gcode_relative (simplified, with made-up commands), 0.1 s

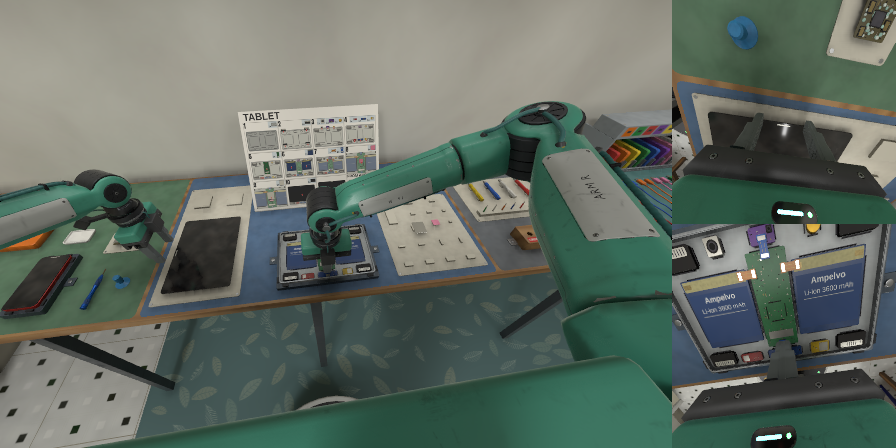R 485 -38 20, 0 0 -100, -1 -100 0, 0. L 599 391 32, 0 -8 -100, 100 -1 0, 60. Base. Camera 130 -10 574, 67 -10 -74, -14 -99 0

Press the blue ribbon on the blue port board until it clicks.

T1 G91 G1 X0.0 Y0.0 Z1.5
